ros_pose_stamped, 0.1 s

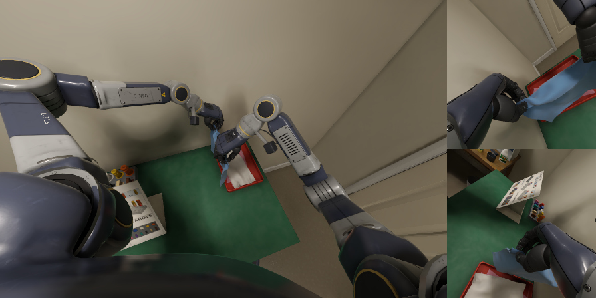R 373 58 281, 0 0 -100, -45 90 0, 0, tips 15 43 122, 21 57 124, 4 58 124, -12 54 121, -28 56 109. L 532 151 259, 4 3 -100, -53 85 0, 0, tips 17 -45 122, 21 -58 124, 4 -59 125, -12 -56 122, -28 -58 109. Base. Head 12 56. Camera 104 16 758, 54 12 -83, 21 -98 0
right_pose: {position: {x: 0.3726, y: 0.0584, z: 0.2806}, orientation: {x: 0.229, y: -0.974, z: 0.001, w: 0.002}}
right_gripper: {position: 0.0000}
right_thumb: {thumb_x: 0.0153, thumb_y: 0.0431, thumb_z: 0.1219}
right_index: {index_x: 0.0207, index_y: 0.0570, index_z: 0.1241}
right_middle: {middle_x: 0.0037, middle_y: 0.0579, middle_z: 0.1242}
right_ring: {ring_x: -0.0125, ring_y: 0.0544, ring_z: 0.1215}
right_little: {little_x: -0.0277, little_y: 0.0565, little_z: 0.1092}
left_pose: {position: {x: 0.5316, y: 0.1505, z: 0.2590}, orientation: {x: -0.276, y: 0.961, z: 0.008, w: 0.024}}
left_gripper: {position: 0.0000}
left_thumb: {thumb_x: 0.0167, thumb_y: -0.0452, thumb_z: 0.1217}
left_index: {index_x: 0.0206, index_y: -0.0585, index_z: 0.1244}
left_middle: {middle_x: 0.0042, middle_y: -0.0593, middle_z: 0.1247}
left_ring: {ring_x: -0.0123, ring_y: -0.0555, ring_z: 0.1218}
left_little: {little_x: -0.0279, little_y: -0.0578, little_z: 0.1093}
base: {forward: 0.0000, left: 0.0000, turn_left: 0.000}
head: {pan: 0.210, tilt: 0.977}

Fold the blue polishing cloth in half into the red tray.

right_pose: {position: {x: 0.3852, y: 0.0519, z: 0.2800}, orientation: {x: 0.229, y: -0.974, z: 0.002, w: 0.002}}
right_thumb: {thumb_x: 0.0174, thumb_y: 0.0563, thumb_z: 0.1162}
right_index: {index_x: 0.0200, index_y: 0.0497, index_z: 0.1213}
right_middle: {middle_x: 0.0040, middle_y: 0.0538, middle_z: 0.1224}
right_ring: {ring_x: -0.0125, ring_y: 0.0550, ring_z: 0.1215}
right_little: {little_x: -0.0277, little_y: 0.0564, little_z: 0.1092}
left_pose: {position: {x: 0.5438, y: 0.1441, z: 0.2580}, orientation: {x: -0.277, y: 0.960, z: 0.011, w: 0.032}}
left_thumb: {thumb_x: 0.0177, thumb_y: -0.0576, thumb_z: 0.1164}
left_index: {index_x: 0.0203, index_y: -0.0504, index_z: 0.1214}
left_middle: {middle_x: 0.0045, middle_y: -0.0541, middle_z: 0.1226}
left_ring: {ring_x: -0.0123, ring_y: -0.0554, ring_z: 0.1218}
left_little: {little_x: -0.0278, little_y: -0.0578, little_z: 0.1093}
base: {forward: -0.0002, left: -0.0001, turn_left: 0.000}
